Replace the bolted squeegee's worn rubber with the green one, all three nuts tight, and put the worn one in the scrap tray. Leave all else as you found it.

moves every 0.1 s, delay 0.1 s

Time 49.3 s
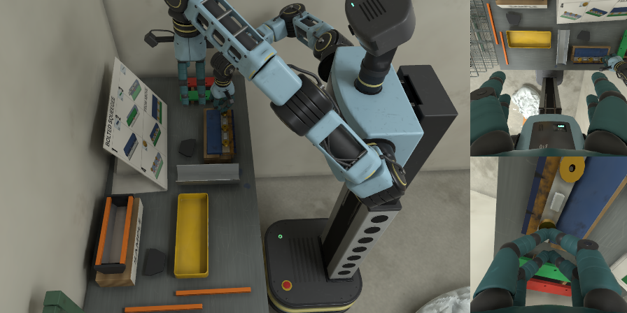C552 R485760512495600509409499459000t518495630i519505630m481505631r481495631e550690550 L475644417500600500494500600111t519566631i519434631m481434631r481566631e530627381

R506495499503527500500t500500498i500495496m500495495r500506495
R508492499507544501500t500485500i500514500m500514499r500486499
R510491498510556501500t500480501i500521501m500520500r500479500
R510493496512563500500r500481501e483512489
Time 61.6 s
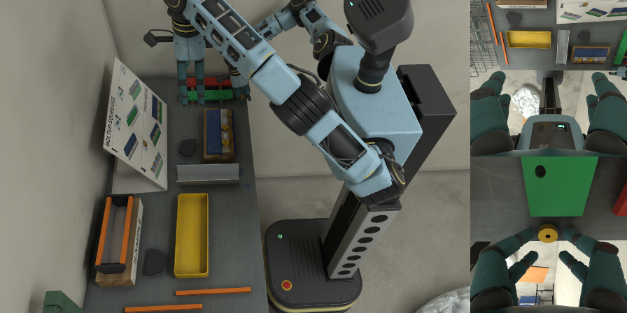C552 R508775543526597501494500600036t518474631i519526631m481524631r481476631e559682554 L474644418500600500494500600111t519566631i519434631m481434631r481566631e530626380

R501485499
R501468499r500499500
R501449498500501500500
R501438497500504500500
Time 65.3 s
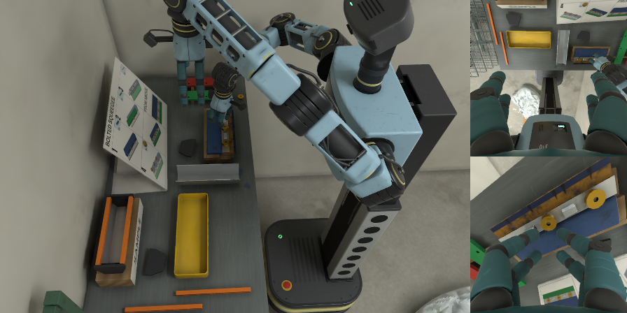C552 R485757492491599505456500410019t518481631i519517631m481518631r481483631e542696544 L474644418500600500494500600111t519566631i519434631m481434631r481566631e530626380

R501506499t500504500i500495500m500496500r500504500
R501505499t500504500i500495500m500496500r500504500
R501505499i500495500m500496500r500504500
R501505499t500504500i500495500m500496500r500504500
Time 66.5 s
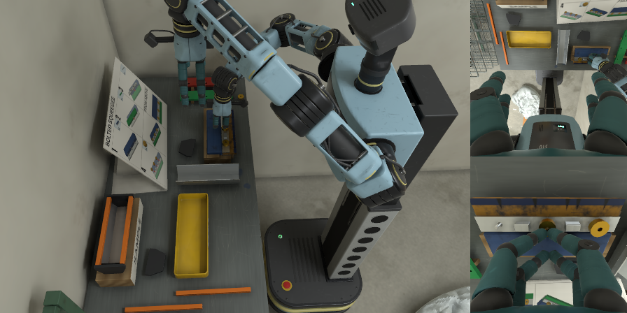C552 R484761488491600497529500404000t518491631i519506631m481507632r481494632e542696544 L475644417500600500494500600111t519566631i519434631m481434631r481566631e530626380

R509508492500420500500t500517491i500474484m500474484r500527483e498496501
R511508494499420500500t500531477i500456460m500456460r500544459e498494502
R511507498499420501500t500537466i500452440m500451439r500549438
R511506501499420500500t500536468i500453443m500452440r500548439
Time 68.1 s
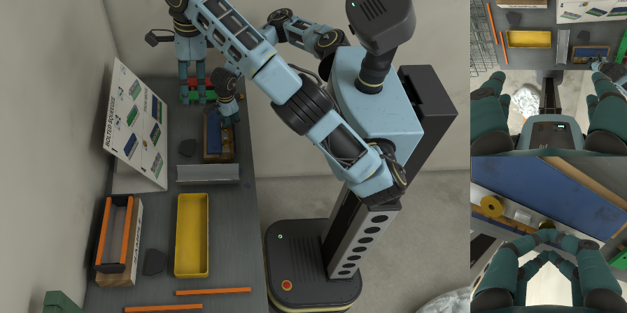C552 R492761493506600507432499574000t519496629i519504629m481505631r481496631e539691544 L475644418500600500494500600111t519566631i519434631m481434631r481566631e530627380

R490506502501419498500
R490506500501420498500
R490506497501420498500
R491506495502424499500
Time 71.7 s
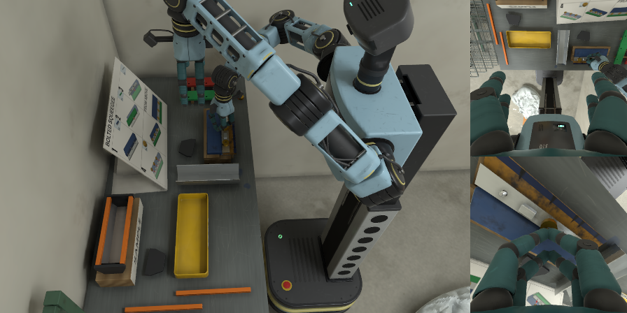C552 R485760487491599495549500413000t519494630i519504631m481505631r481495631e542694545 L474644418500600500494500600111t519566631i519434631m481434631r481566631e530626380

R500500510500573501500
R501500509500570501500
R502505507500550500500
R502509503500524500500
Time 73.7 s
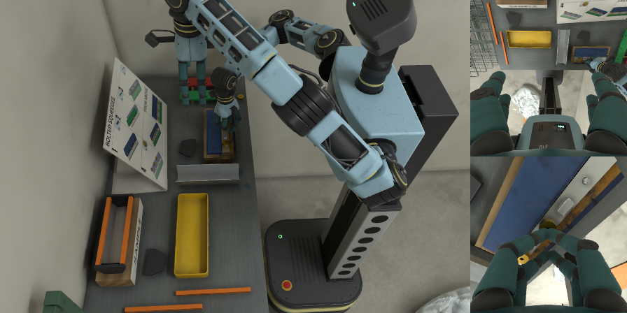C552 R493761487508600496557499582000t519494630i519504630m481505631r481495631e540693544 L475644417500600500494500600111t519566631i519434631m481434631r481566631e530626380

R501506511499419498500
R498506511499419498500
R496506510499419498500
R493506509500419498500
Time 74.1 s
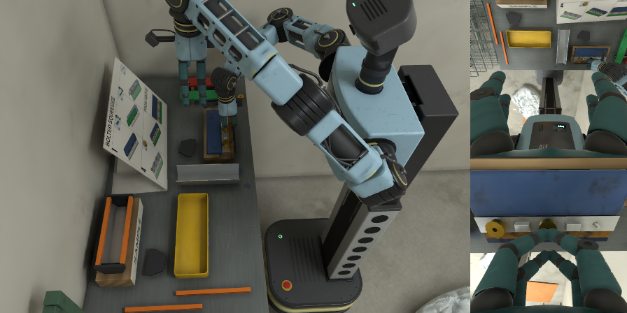C552 R493761491509600504472499596000t519494630i519504630m481505631r481495631e539691544 L475644418500600500494500600111t519566631i519434631m481434631r481566631e530627381

R492506506500418498500
R490506504501418498500
R490506502501419498500
R489506499501419498500
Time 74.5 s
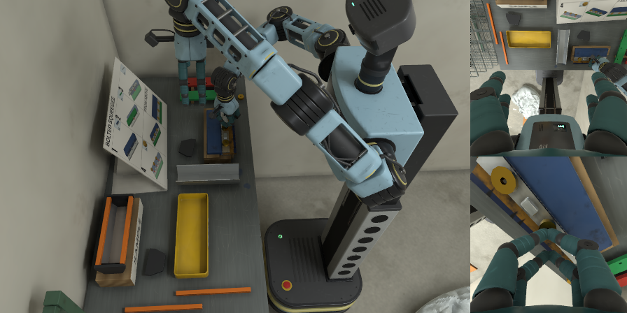C552 R490761494503600509407499537000t519494630i519504630m481505631r481495631e539690545 L475644418500600500494500600111t519566631i519434631m481434631r481566631e530627380

R490506496501419499500
R491506495501423499500
R494506495501444500500
R498506496501468500500
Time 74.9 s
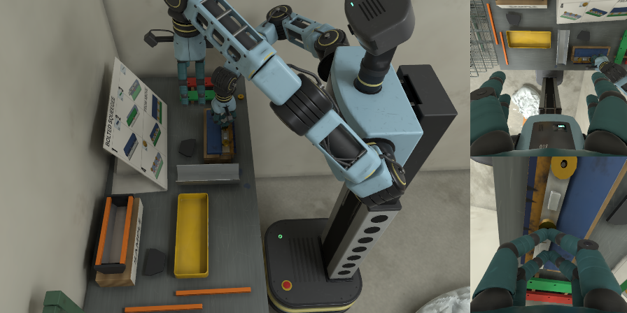C552 R486761494495600508412499453000t519494630i519504630m481505631r481495631e539689545 L474644418500600500494500600111t519566631i519434631m481434631r481566631e530627380

hold
hold
hold
hold
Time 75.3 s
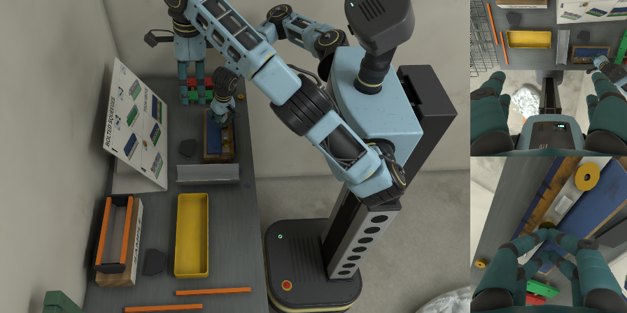C552 R486761493493600507422499438000t519494630i519504630m481505631r481495631e539689545 L474644418500600500494500600111t519566631i519434631m481434631r481566631e530627380

R505501501501524500500e497499498
R509497502501549500500e497499498
R512496502501569500500
R513496500501577500500
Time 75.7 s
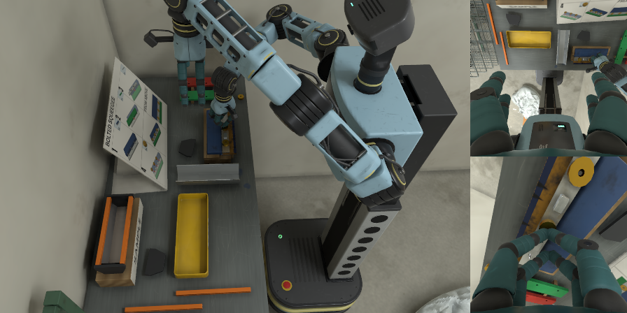C552 R487760494496600509406500465000t519494630i519504630m481505631r481495631e538689545 L474645418500600500494500600111t519566631i519434631m481434631r481566631e530626380

R513497498501579500500
R513498496500579500500
R511499493500579501500
R510500492500579501500
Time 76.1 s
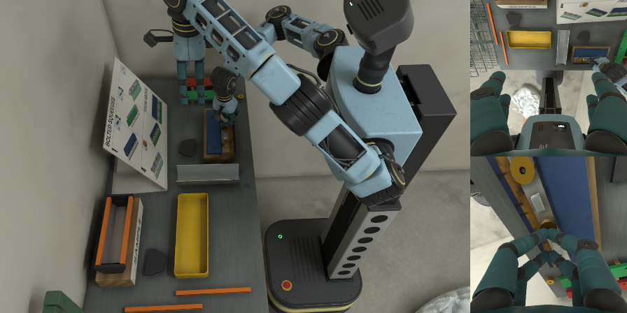C552 R491760493505599509413500550000t519494630i519504630m481505631r481495631e539690545 L474644418500600500494500600111t519566631i519434631m481434631r481566631e530626380

R507500490501580500500
R505500488500580500500
R503500488500580500500e500501500
R501500487500579500500
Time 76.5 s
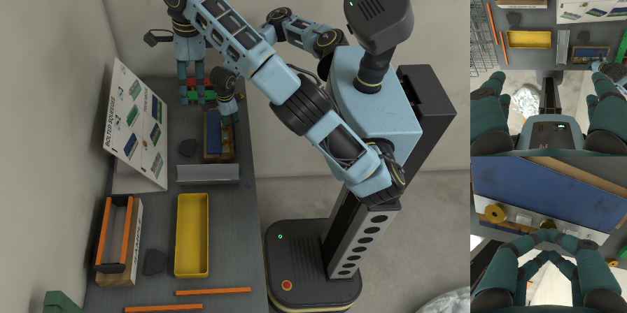C552 R493760490510599501486500599000t519494630i519504630m481505631r481495631e539692544 L474644418500600500494500600111t519566631i519434631m481434631r481566631e530626380

R498499489500579501500
R496499489500579500500
R493499491500579501500
R491499492500579500500
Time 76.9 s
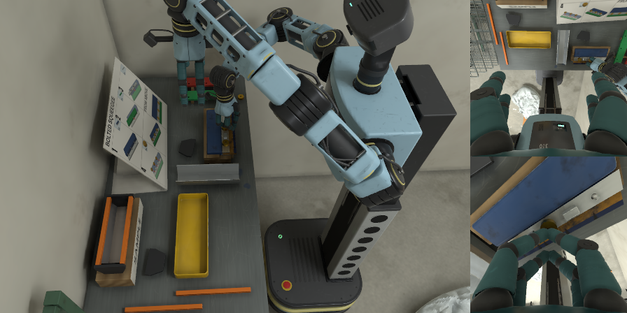C552 R492760486508599493568500573000t519494630i519504630m481505631r481495631e540692545 L474644418500600500494500600111t519566631i519434631m481434631r481566631e530627380

R490500495500580501500
R490499497500580501500
R490500500500580501500
R490499502500579501500
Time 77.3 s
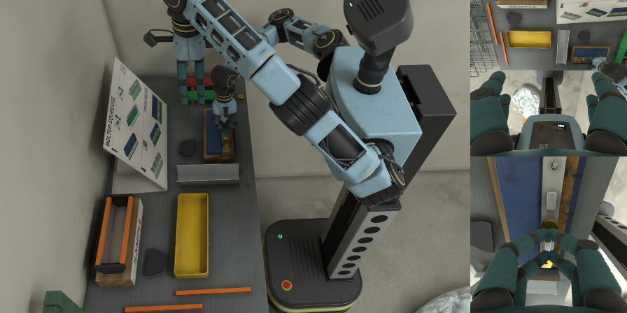C552 R488760485499599490600500492000t519494630i519504630m481505631r481495631e541693545 L474644418500600500494500600111t519566631i519434631m481434631r481566631e530627380

R491500505499579500500e501501500
R492499507500579501500
R495499509500580501500
R497499510500580501500
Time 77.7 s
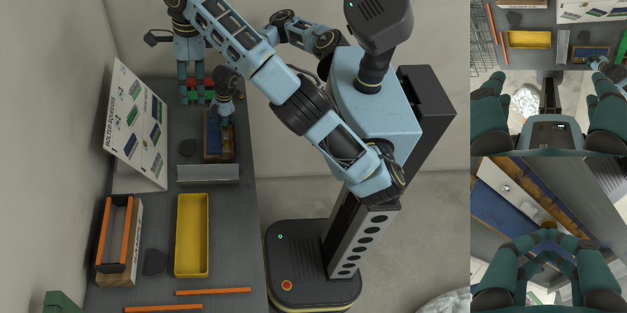C552 R485760487491599494556500417000t519494630i519504630m481505631r481495631e542693545 L474644418500600500494500600111t519566631i519434631m481434631r481566631e530626380

R500499510500579501500
R501500510500575501500
R503505507500554500500
R502509503500527500500
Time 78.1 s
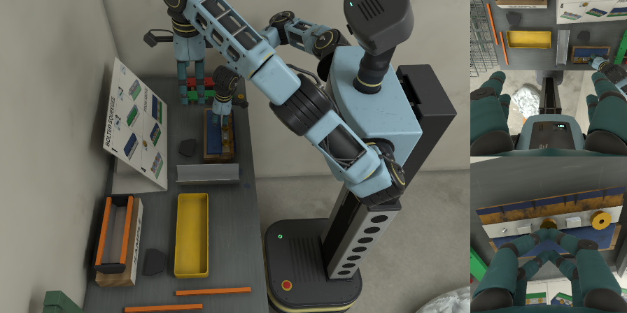C552 R484760491490599503472500404000t519494630i519504630m481505631r481495631e542696545 L474644418500600500494500600111t519566631i519434631m481434631r481566631e530626380

R501509497500487500500
R500507493500454500500
R501507490500432500500e499495501
R503507488500423500500e498494501
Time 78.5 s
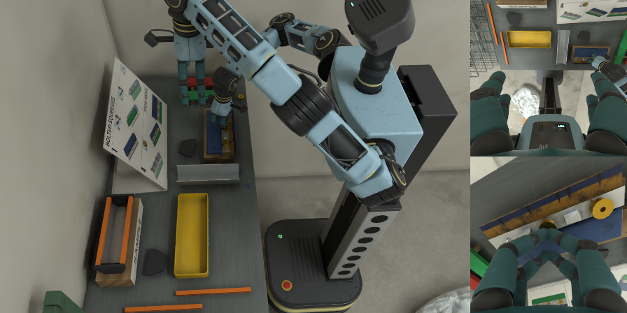C552 R484761490490599501485500401000t519494630i519504630m481505631r481495631e542695545 L475644417500600500494500600111t519566631i519434631m481434631r481566631e530626380

R505507489500420500500
R507506490500419500500
R509506492500419500500
R511506494500419500500
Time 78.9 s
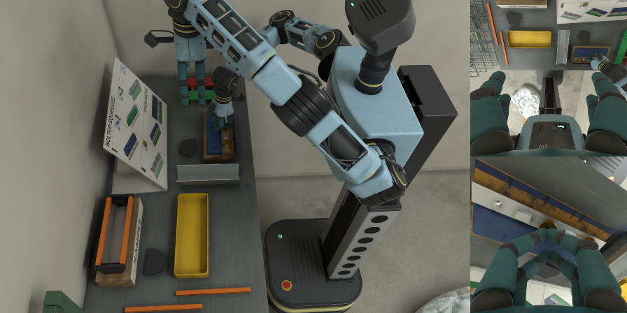C552 R485761486493600493567500426000t519494630i519504630m481505631r481495631e541693545 L475644417500600500494500600111t519566631i519434631m481434631r481566631e530626380

R512506496499419500500
R512506499499419500500
R512506501498419500500
R511506504498419500500
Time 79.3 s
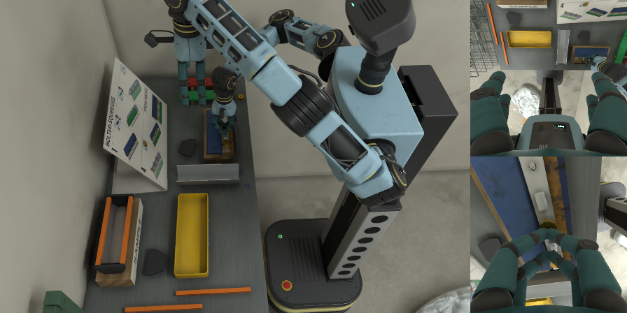C552 R489761485501600491600500506000t519494630i519504630m481505631r481495631e540693545 L475644417500600500494500600111t519566631i519434631m481434631r481566631e530626380

R510506506499419499500
R508506508499419499500
R506506510499419499500e495496498
R504506511499419498500
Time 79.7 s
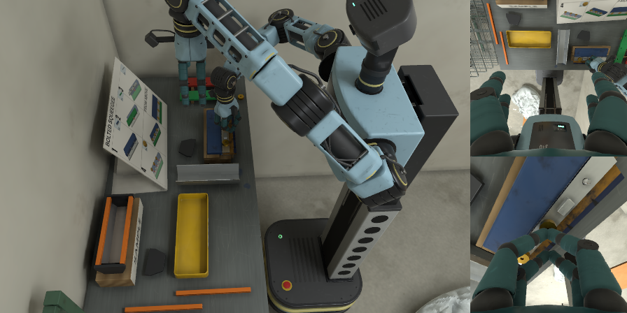C552 R493761487508600495557499582000t519494629i519504630m481505631r481495631e540692544 L475644417500600500494500600111t519566631i519434631m481434631r481566631e530626380

R501506511499419498500
R499506511500419498500
R496506510500419498500
R494506509500419498500
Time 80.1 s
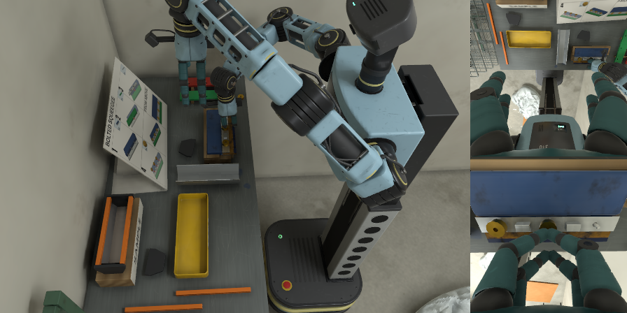C552 R493761491508600504471499596000t519494629i519504630m481505631r481495631e539691544 L475644418500600500494500600111t519566631i519434631m481434631r481566631e530626380

R492506507500419498500
R491506505500419498500
R490506502501419498500
R489506500501419499500
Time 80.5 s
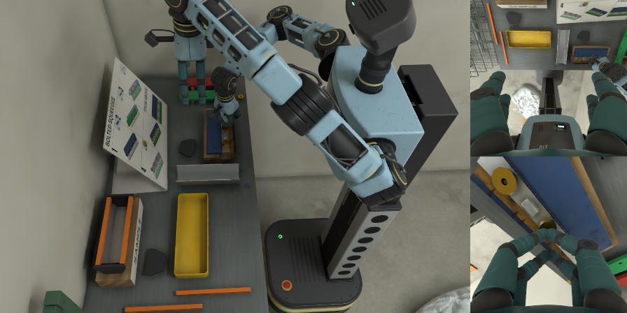C552 R490761494503600509407499537000t519494629i519504630m481505631r481495631e539689545 L475644418500600500494500600111t519566631i519434631m481434631r481566631e530626380

R490506497502419499500
R490506495502423499500
R494506495502444499500
R497506497501468500500
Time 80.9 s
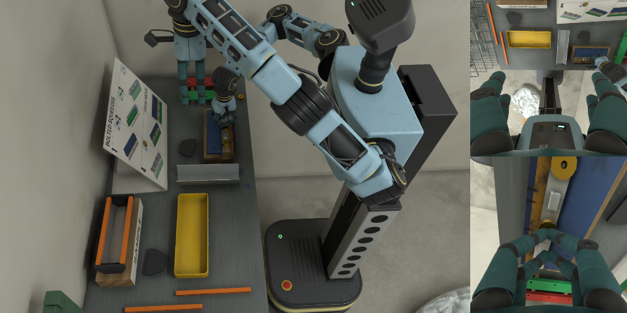C552 R486761494495599508412499453000t519494630i519504630m481505631r481495631e538689545 L475644418500600500494500600111t519566631i519434631m481434631r481566631e530626380

R500506498501487500500
hold
hold
hold
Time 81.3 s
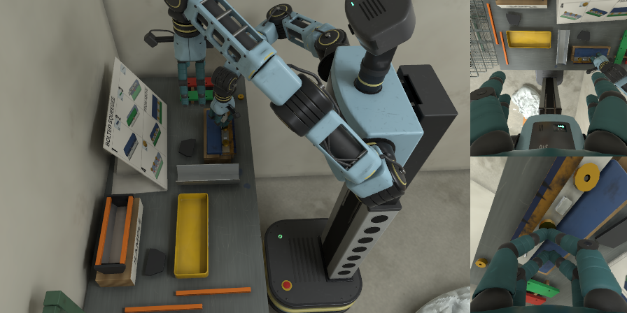C552 R486761493493600508422500438000t519494630i519504630m481505631r481495631e538688545 L475644417500600500494500600111t519566631i519434631m481434631r481566631e530626380

R505501501501524500500e497499499
R509497503501549500500e498497500
R512496502501569500500e498500499
R512496501501577501500
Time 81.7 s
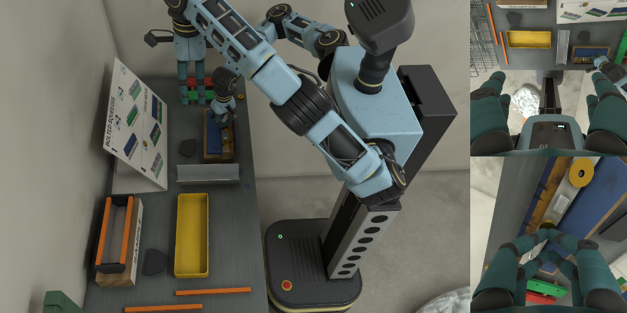C552 R487760494497600509407500464000t519494630i519504630m481505631r481495631e538688545 L474645418500600500494500600111t519566631i519434631m481434631r481566631e530626380

R513497498501579501500
R513498496500579501500
R511499493500579501500
R510500491500579500500
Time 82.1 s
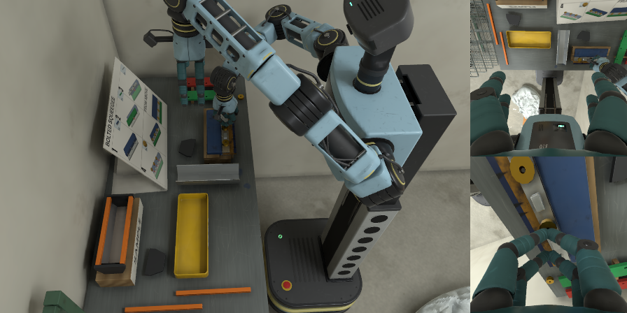C552 R491759493505599509413500550000t519494630i519504630m481505631r481495631e539689545 L474644418500600500494500600111t519566631i519434631m481434631r481566631e530626380

R507500490500580500500
R505500488500580500500
R503499488500580500500
R501500488500579500500e502501501
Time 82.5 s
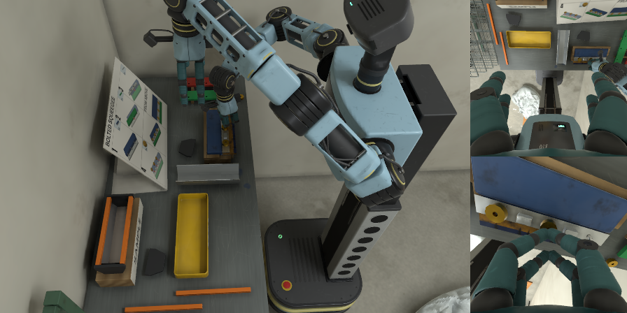C552 R493760490510599501485500599000t519494630i519504630m481505631r481495631e539691545 L474644418500600500494500600111t519566631i519434631m481434631r481566631e530626380

R498499488500579500500e501500501
R496500489500579500500
R493499490500579501500
R492499493500579501500
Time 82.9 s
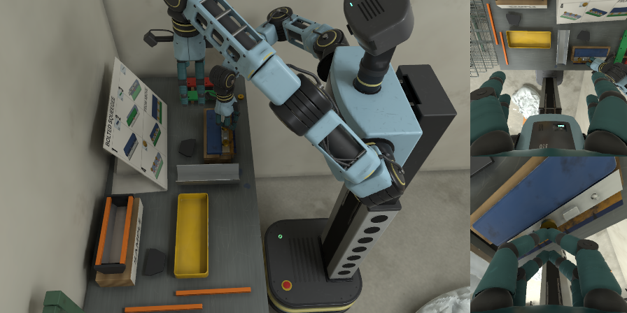C552 R492760486508599493568500573000t519494630i519504630m481505631r481495631e540691545 L474644418500600500494500600111t519566631i519434631m481434631r481566631e530627380

R490499495500580501500
R490499497500580500500
R490500500500580500500
R490500502500579500500
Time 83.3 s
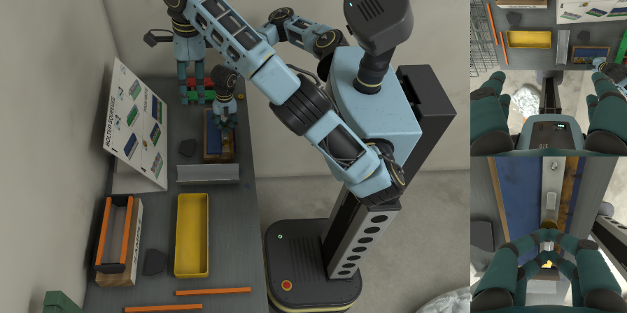C552 R488759485499599490600500492000t519494630i519504630m481505631r481495631e541692545 L474644418500600500494500600111t519566631i519434631m481434631r481566631e530627380

R491500505500579501500
R492499507500579501500e500502499
R495499509500580501500e500501499
R497499510500580501500e499503498
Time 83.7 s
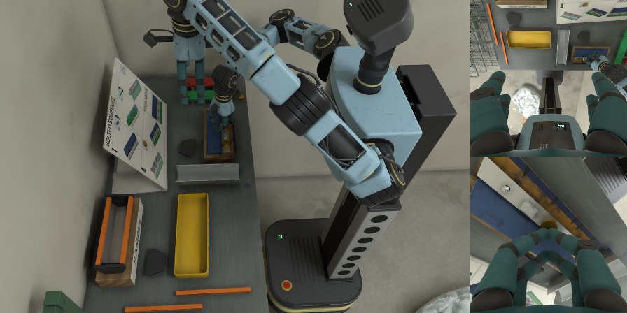C552 R485760487492599494556500417000t519494630i519504630m481505631r481495631e542693545 L474644418500600500494500600111t519566631i519434631m481434631r481566631e530626380

R500499510500579501500e499504498
R501500510500575501500e498505497
R502505507500554501500
R502509503500527500500
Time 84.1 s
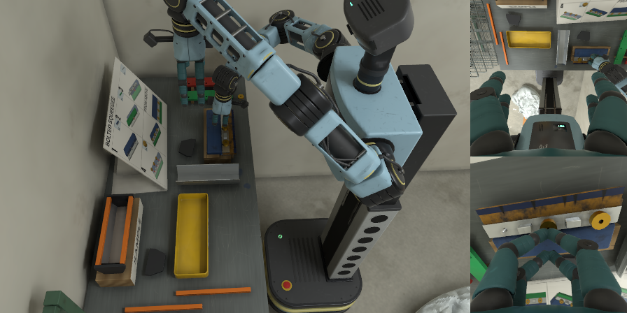C552 R484760491490599503472500404000t519494630i519504630m481505631r481495631e542694545 L474644418500600500494500600111t519566631i519434631m481434631r481566631e530626380

R501509497500487500500
R500507493500454500500i500477486
R501507490500432500500
R503507488501423500500
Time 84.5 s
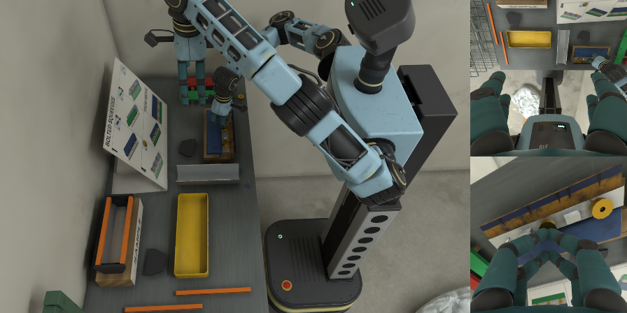C552 R484760490490599501485500401000t519494630i519503630m481505631r481495631e542694545 L475644417500600500494500600111t519566631i519434631m481434631r481566631e530626380

R505507489501420500500
R507507490500419500500
R509507492500419500500
R511506494499419500500
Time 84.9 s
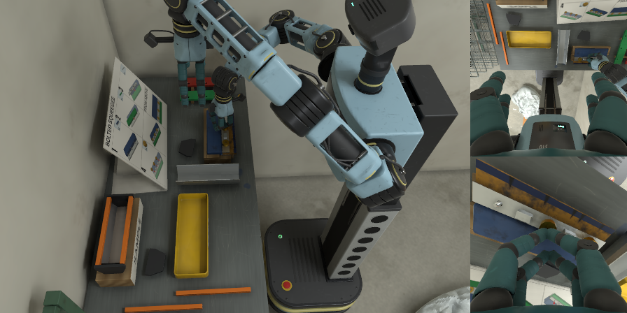C552 R485760486493600494567500426000t519494630i519503630m481505631r481495631e541693545 L475644417500600500494500600111t519566631i519434631m481434631r481566631e530626380

R512506496499419500500e498495501
R512506499499419500500
R512506501499419500500
R511506504499419499500
